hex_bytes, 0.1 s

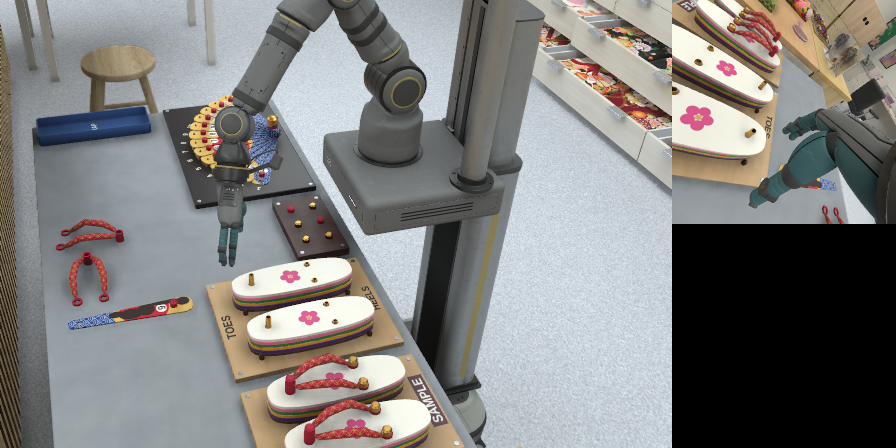R -146 876 1108, 1 100 7, -11 7 -99, 80, tips 13 -7 104, 18 85 105, 3 86 105. Base. Camera 984, 3 60 80, 100 -5 0

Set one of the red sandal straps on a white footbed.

72482B8017F480F8E201B800800800800800800800800800800800800
